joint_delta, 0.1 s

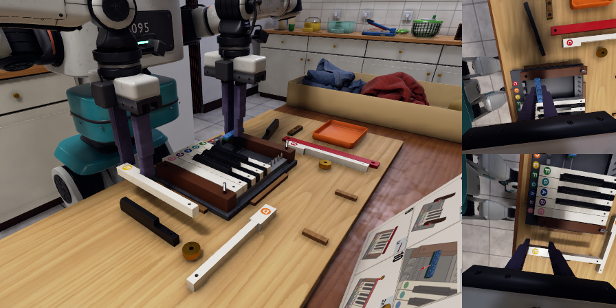R joints 115 51 -105 126 -74 85 -17, 349 -191 883, 0 0 -100, 100 -1 0, 49. L joints 104 22 -94 106 104 -89 -5, 389 46 887, -1 1 -100, 100 4 -1, 15. Torso joints 256. Base. Camera 767 -443 1145, -55 70 -46, 79 62 0

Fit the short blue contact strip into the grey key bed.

R500501500501500500500494 L491486498492483510482495
